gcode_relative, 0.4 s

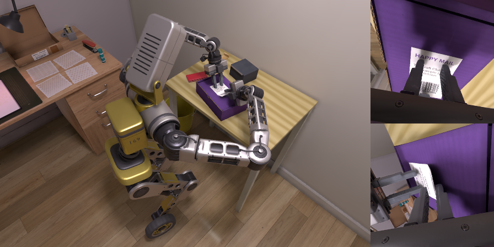R 453 -9 98, 0 79 -61, 0 -61 -79, 13. L 453 71 89, 1 -38 -93, 100 1 0, 28. Base. Camera -158 -681 940, 30 56 -77, 87 -49 -1

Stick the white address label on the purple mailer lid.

T1 G91 G1 X0.0 Y-11.8 Z9.0 A0.0 B-0.2 C-0.1 S13.0
T2 G91 G1 X0.0 Y0.0 Z0.0 A0.0 B0.0 C0.0 S28.1
